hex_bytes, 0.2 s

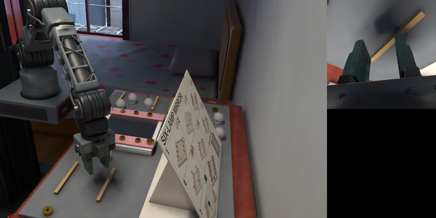R -158 526 634, 0 100 1, 78 -1 63, 37. Base. Camera 599, 3 47 88, 100 -6 0

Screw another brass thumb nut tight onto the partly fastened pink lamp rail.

7A45758007FD7F75029A3800800800
